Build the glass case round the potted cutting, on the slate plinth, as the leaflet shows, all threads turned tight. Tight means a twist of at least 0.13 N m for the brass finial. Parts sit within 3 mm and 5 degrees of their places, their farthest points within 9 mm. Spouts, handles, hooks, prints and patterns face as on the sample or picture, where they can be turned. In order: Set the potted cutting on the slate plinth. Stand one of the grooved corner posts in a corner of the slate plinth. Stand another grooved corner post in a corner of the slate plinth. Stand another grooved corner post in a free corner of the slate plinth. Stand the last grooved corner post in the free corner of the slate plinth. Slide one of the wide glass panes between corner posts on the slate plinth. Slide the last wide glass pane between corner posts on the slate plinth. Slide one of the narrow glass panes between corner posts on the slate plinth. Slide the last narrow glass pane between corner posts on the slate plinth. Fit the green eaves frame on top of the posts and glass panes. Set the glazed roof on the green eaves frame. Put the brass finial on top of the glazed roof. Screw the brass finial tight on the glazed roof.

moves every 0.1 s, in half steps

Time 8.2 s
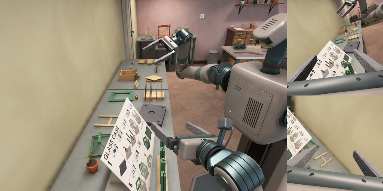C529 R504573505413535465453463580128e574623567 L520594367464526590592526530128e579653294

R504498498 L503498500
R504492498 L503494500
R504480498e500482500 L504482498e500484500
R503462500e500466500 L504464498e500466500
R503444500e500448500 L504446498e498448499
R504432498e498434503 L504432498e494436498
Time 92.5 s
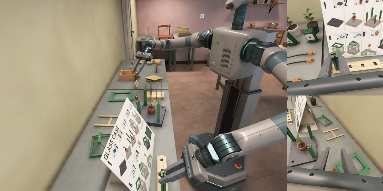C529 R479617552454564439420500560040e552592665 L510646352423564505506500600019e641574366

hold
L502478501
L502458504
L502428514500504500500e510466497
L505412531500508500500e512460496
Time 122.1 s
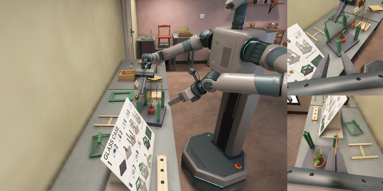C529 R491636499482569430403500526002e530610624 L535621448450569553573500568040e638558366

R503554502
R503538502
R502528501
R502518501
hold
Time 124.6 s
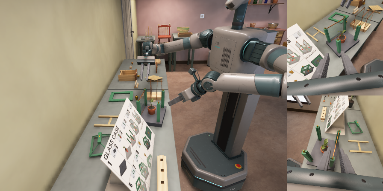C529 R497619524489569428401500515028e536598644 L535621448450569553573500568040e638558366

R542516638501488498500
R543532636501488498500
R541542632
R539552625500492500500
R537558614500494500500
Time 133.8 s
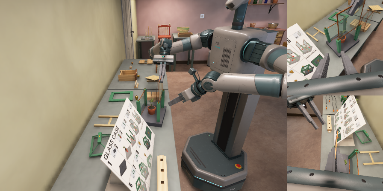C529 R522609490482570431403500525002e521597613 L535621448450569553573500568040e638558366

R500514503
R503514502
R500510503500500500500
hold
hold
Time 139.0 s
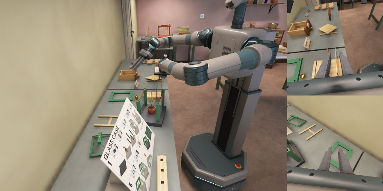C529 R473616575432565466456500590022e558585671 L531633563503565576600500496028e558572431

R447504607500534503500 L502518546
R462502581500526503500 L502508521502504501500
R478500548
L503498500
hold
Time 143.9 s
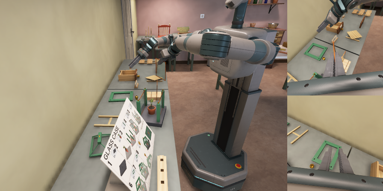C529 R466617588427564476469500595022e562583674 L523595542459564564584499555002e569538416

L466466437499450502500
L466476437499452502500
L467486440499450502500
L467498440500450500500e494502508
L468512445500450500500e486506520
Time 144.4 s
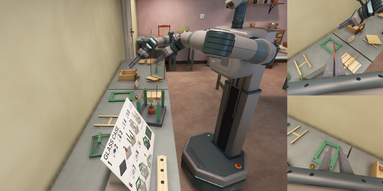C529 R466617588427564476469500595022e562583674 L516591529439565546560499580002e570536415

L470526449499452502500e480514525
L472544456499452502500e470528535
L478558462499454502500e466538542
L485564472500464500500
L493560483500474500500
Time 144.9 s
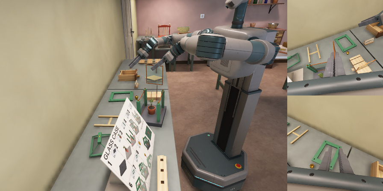C529 R466617588427564476469500595022e562583674 L510600521427564524531500595002e565541421

L497540490
hold
L502504497
hold
hold
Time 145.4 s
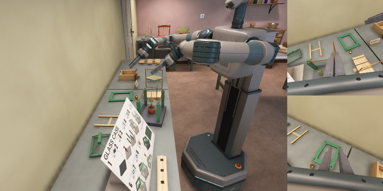C529 R466617588427564476469500595022e562583674 L509605520426565519525500597002e563545423

L504510498
L504520498499500502500
L504526498
L503524500
L503520500e496512502
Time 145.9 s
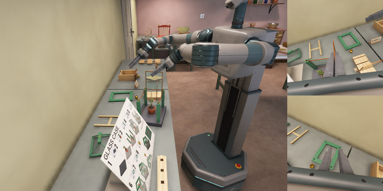C529 R466617588427564476469500595022e562583674 L509610520426564519525501597002e562549424

L503518500
hold
L504506498
hold
hold
hold
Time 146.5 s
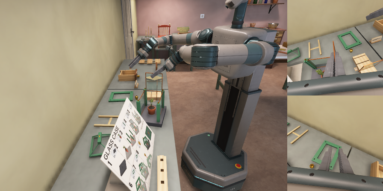C529 R466617588427564476469500595022e562583674 L509612520426564519525500597002e562550424

L503516500
L503536500
L503564500
L503580500e492562504
L504590498
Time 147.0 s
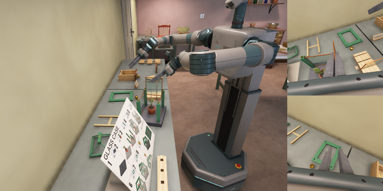C529 R466617588427564476469500595022e562583674 L509622520426564519525501597002e561557424

L504592498500500500500
L504592498e497570508
L504586498
L504570498
L504554498
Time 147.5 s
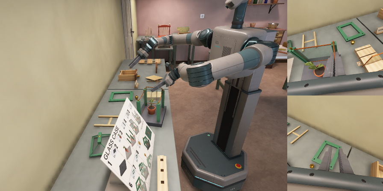C529 R466617588427564476469500595022e562583674 L509639520426564519525501597002e560571425

L501538498
L504530498
hold
L504508498
hold
hold
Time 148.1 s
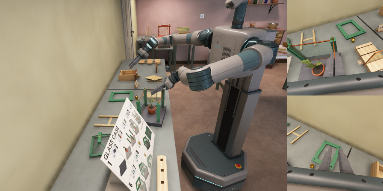C529 R466617588427564476469500595022e562583674 L509644520426564519525501597002e561576426

L501504498500500500520
hold
hold
L503496500
hold
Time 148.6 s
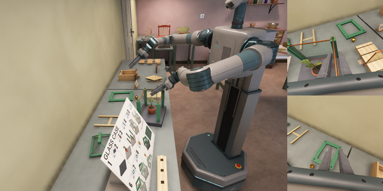C529 R466617588427564476469500595022e562583674 L509645519426565519525501597022e561577426

hold
hold
hold
L503478500e497480500
L503456500e496460499
L503422500e496438495
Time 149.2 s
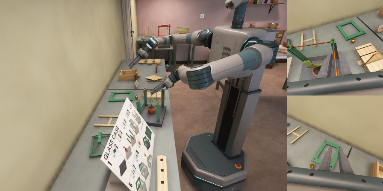C529 R466617588427564476469500595022e562583674 L509641520426564519525501597022e560574426

L503400502500502500500e497420493
L504380512498510499500e501400491
L502370528500520497500e507390490
L502372546500534497500e514384488
L501382557499542494506
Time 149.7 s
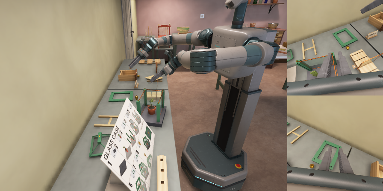C529 R466617588427564476469500595022e562583674 L509618524430566527537501593022e561555424

L501396564498548496500
L500412566498550496500
L501432567500550497500
L503446566500550497500e508444513
L504464567501550498500e504450522
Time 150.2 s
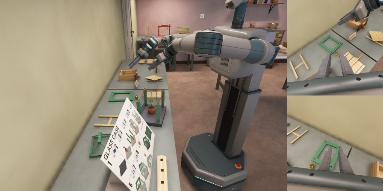C529 R466617588427564476469500595022e562583674 L509603538445568548566501575028e564538424

L505478565500550500500e499456529
L507494563500550500500e493470534
L511506561500550500500
L512520560502548501500
L516534560502548501500
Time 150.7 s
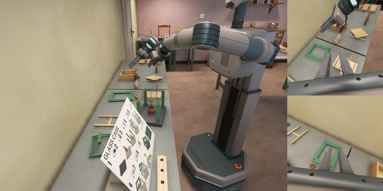C529 R466617588427564476469500595022e562583674 L510603551465568564588500548028e563532431

L521550557504550501500
L527564556504550501500
L535578551504550501500
L540588551506550502500
L545600547506548502500
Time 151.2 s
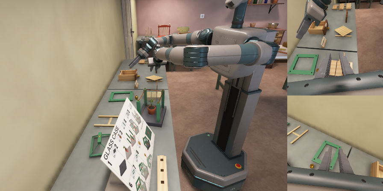C529 R466617588427564476469500595022e562583674 L515618563489567574599499515028e556553435

L547604541506546502500
L544592531506536502500
L535572520504526501500
L520544509
hold
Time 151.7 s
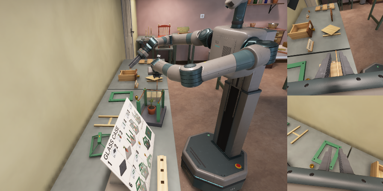C529 R466617588427564476469500595022e562583674 L522634568505564577600499494028e555578440

hold
hold
hold
L506512499500500503500
L507528500501500506500
L507548500500500507500
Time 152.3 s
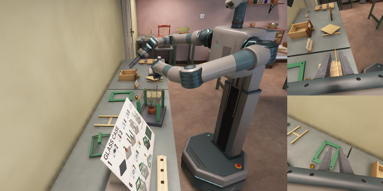C529 R466617588427564476469500595022e562583674 L522637568504564577600501494028e555580440

L504560501
L503560500499500504500
L503550500
L503540500
L503530500
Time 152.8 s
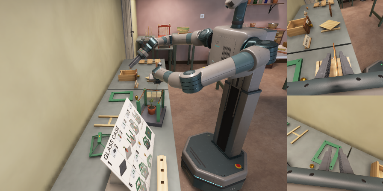C529 R466617588427564476469500595022e562583674 L522648568503564576600503494028e557587441

L503518500
hold
hold
L501498498500500500472
hold
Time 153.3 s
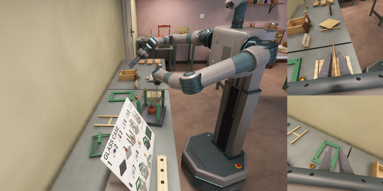C529 R466617588427564476469500595022e562583674 L522650568503564576600503494005e557589442

hold
hold
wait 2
L504478498
L504456498
L504426491500496500500e493440483
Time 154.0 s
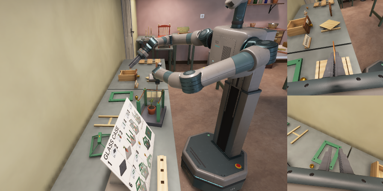C529 R466617588427564476469500595022e562583674 L522646568503564576600503494002e557587441

L504406481500490500500
L501388461500478500500
L497376442500468500500
L494374422500458500500
L490378410501454498500
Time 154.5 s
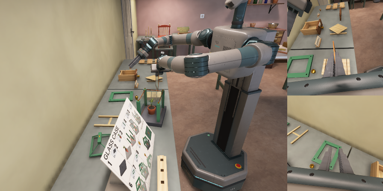C529 R466617588427564476469500595022e562583674 L521624558488565575599504513002e557563432

L486388402501450498500
L481396396501450498500
L474408391501448498500
L470416386501448498500
L467428381501448498500
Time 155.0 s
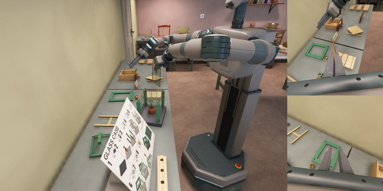C529 R466617588427564476469500595022e562583674 L516604537462565566588503547002e568540416

L463436379501448498500e555482429
L461450375501448498500e552488437
L460460373501448498500e550494440
L459472371500448500500e546500445
L457482367500448500500e543506450
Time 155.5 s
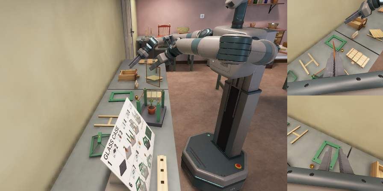C529 R466617588427564476469500595022e562583674 L507596511442565549566502576002e579538402

L460498366500448500500e538514456
L462510367503448500500e534524458
L466528371503448500500e527534465
L471540379500450500500e519542469
L480548403500460500500e511542481
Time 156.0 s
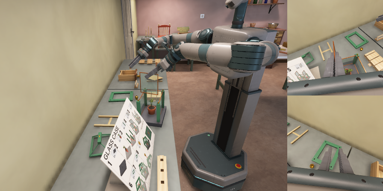C529 R466617588427564476469500595022e562583674 L500600485428565526535500594002e587543393

L488548430500472500500e506542485
L498534462500484500500e501530491
Le498514499
L505504493
hold
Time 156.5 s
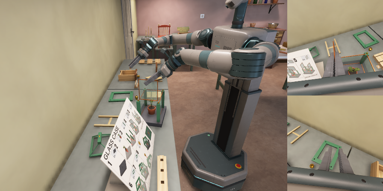C529 R466617588427564476469500595022e562583674 L498606478426565519525501597002e588548391

hold
hold
L501508498
L500520497502502501500
L498526499
L500524497
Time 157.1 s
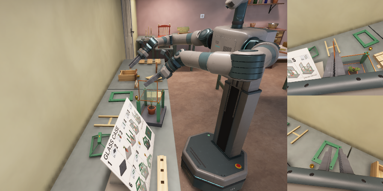C529 R466617588427564476469500595022e562583674 L498608478426565520526500597002e588550391

L501520498
L504518498
hold
hold
L503500500
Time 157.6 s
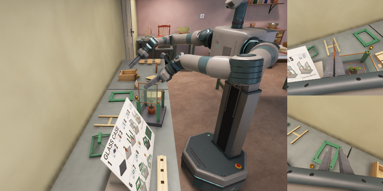C529 R466617588427564476469500595022e562583674 L498612478426564520526500596002e587553391

hold
hold
hold
L504516498
L504538498e494526505
L504564498e491548506
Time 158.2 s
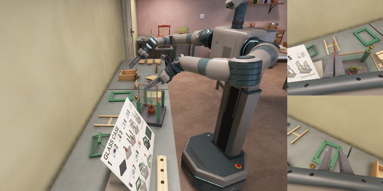C529 R466617588427564476469500595022e562583674 L498615478426564520526500596002e587555391

L503578500500498500500e490556503
Re498498499 L503588500e491568506
L506592499e493572507
L506592499e495570507
L506586499502498501500e496566509
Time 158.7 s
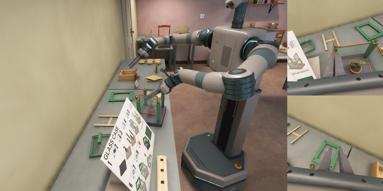C529 R466617588427564476469500595022e562583674 L498634478426565519525500597002e585568392

L504572501e497554508
L503554500e500548507
L503538500e499532504
L503528500500500500500e499524504
L503518500
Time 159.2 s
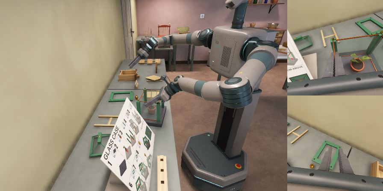C529 R466617588427564476469500595022e562583674 L498644479426564519525500597002e585577393

hold
hold
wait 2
L504504498500500500520
hold
hold
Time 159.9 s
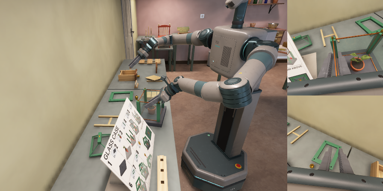C529 R466617588427564476469500595022e562583674 L498645479426565519525500597022e585578393

hold
hold
hold
hold
R495512487501504498500 L501476498
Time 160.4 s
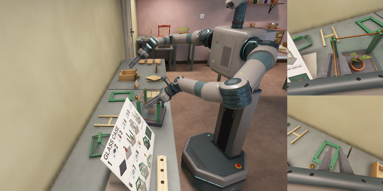C529 R466617588427564476469500595022e562583674 L498645479426564519525500597022e585578393

R486530475501508498500 L501452498
R472558456502514497500 L502418497e498444496
R460578445501518496534 L506402492e505428489
R454596433502520494500 L514396466e525418471
R449602430502520494500 L525408434e557424450
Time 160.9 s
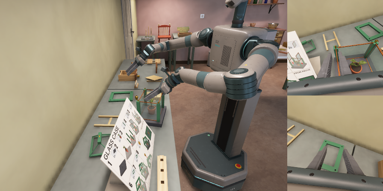C529 R459631579427567484479500598056e553594664 L499629476426564519525500597022e587567391

R452610427502518497500 L537432399500500497500e586436434
R450606425502518497500 L543450376e610448424
R454608426502516497500 L548470363e625462424
R454610426501516496500 L549484358500500497500e626474432
R459610427501516496500 L548496360e625484441
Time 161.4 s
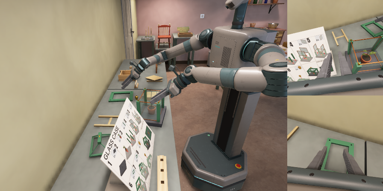C529 R449654564429570494491500600056e542613642 L508621451427566519525500597022e608557376

R461604431500516497500 L545502368e618490451
R472590443501512498500 L538510387
R482568460500508500500 L531510414
R491540479500504500500 L519506449
R499520492
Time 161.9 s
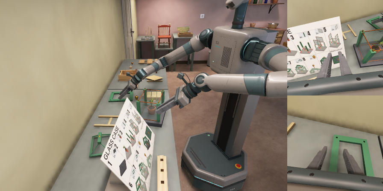C529 R444669554429571499498500600056e539623626 L514623431427566519525500597022e628556369

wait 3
L502498501
hold
hold
R499498504 L502498504
hold
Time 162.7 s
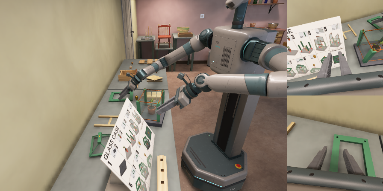C529 R444670553429571499498500600056e539623625 L514623431427566519525500597022e629556368

hold
L500498503
hold
hold
hold
R500512503e498498496
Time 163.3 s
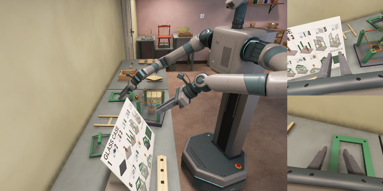C529 R443670554429571499498500600056e539623625 L514623431427566519525500597022e629556369

R499526504e497494498
R499536504e494490498
R499534504e491490499
R502524501e494492498
hold
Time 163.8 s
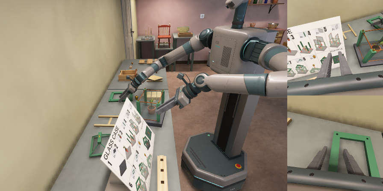C529 R443676554429571499498500600056e539622626 L514623431427566519525500597022e629556369

hold
R502498501500500500460
R502498501500500500460
R502498501500500500462
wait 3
R502478501
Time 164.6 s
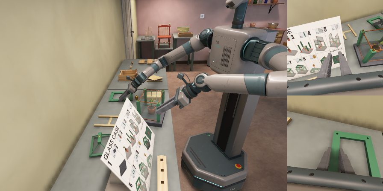C529 R443676554429571499498500600027e539621626 L514623431427566519525500597022e629556369

R504454498500498500500
R508418489500490500500
R516394477500480500500
R531380463500468500500
R545376451500460500500e483440537
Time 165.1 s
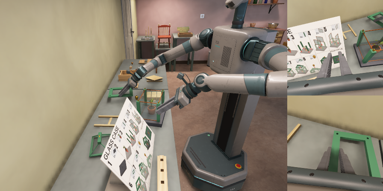C529 R445662551430571492489500599027e536615629 L514623431427566519525500597022e629556369

R559382441500454500500e487440540
R568390435500450500500e487442535
R580400432500450500500e489448529
R588408430500450500500
R601416427500450500500
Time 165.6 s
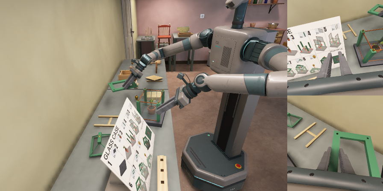C529 R459640538436571470457500590027e534604637 L514623431427566519525500597022e629556369

R606422426500450500500
R613430423500450500500
R619438422500450500500
R624448421500452500500e485478487
R627456421498454499500e484484481
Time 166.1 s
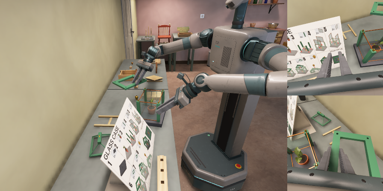C529 R481626523450571450429500571027e532598638 L514623431427566519525500597022e629556369

R628466419498456499500e480488469
R628476416500456500500e478498462
R629488415500456500500e477508452
R626498412500456500500e477514442
R618510412500458500500e478520438
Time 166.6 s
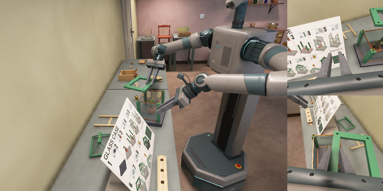C529 R507622506467571437411500546027e528598630 L514623431427566519525500597022e629556369

R607522414500462500500e480526435
R584532430500468500500
R557534447500476500500
R531526470
hold
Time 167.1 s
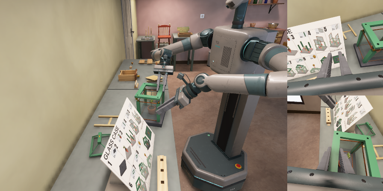C529 R522627493481571432404500527027e526603619 L514623431427566519525500597022e629556369

hold
hold
hold
R502506501
R502516501
R502522501
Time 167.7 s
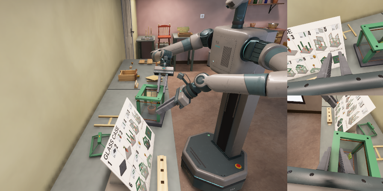C529 R523629492482571432403500526027e526604619 L514623431427566519525500597022e629556369

R500520503
R500518503
R500518503
R502518501
R502516501
